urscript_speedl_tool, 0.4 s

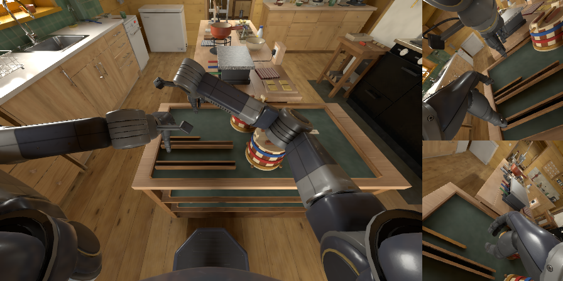R -61 386 483, 1 100 6, 6 -6 100, 22, tips 15 28 124, 24 66 125, 7 66 125, -10 40 66, -22 39 59. L -147 386 328, -1 99 15, 3 15 -99, 93, tips 16 8 124, 23 -97 127, 7 -102 125, -10 -40 66, -21 -39 59. Base. Head 0 52. Camera 617, 0 79 62, 100 0 0

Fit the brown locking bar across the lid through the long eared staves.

speedl(in_tool([0.043, 0.001, 0.249, 0.07, 0.01, -0.08]), a=5) # right
rq_move(196) # right
set_thumb([0.000, 0.000, 0.000]) # right
set_index([0.000, 0.000, 0.000]) # right
set_middle([0.000, 0.000, 0.000]) # right
set_ring([0.000, 0.000, 0.000]) # right
set_little([0.000, 0.000, 0.000]) # right
speedl(in_tool([-0.204, 0.019, -0.007, 0.07, 0.00, -0.01]), a=5) # left
rq_move(8) # left
set_thumb([0.000, 0.000, 0.000]) # left
set_index([0.000, 0.000, 0.000]) # left
set_middle([0.000, 0.000, 0.000]) # left
set_ring([0.000, 0.000, 0.000]) # left
set_little([0.000, 0.000, 0.000]) # left
set_base([0.000, 0.000, 0.000])
set_head([0.00, 0.00])
